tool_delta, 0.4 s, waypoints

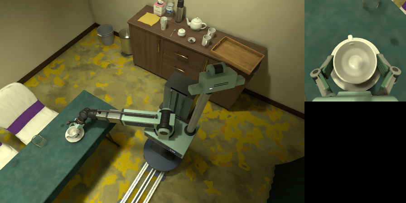R -648 1377 580, -60 70 -39, -54 0 84, 96. Base. Camera 2180, 0 84 54, 100 0 0

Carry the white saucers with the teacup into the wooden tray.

R489498417494514448500
